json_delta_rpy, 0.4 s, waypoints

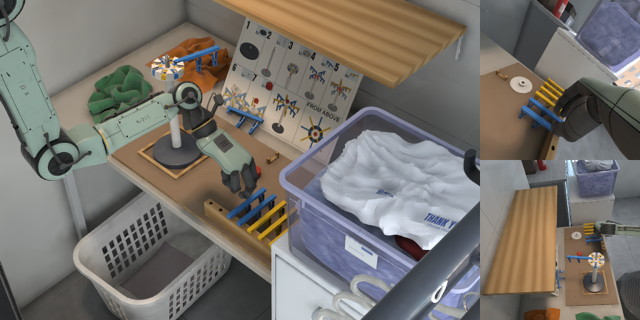R 527 -43 129, 4 -9 -100, 40 -91 10, 19, tips 19 37 148, 30 76 150, 8 76 149, -13 49 79. Camera 22 -1264 1437, 28 68 -68, 91 -41 -3

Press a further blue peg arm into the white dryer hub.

{"arm": {"position": {"x": -0.3, "y": -6.3, "z": -30.9}, "rotation": {"roll": -0.4, "pitch": 0.1, "yaw": -2.1}, "thumb": {"thumb_x": -0.1, "thumb_y": 0.0, "thumb_z": 0.0}, "index": {"index_x": 0.0, "index_y": -0.1, "index_z": 0.0}, "middle": {"middle_x": 0.8, "middle_y": 0.6, "middle_z": -0.1}, "ring": {"ring_x": 0.0, "ring_y": 0.0, "ring_z": -0.1}}}
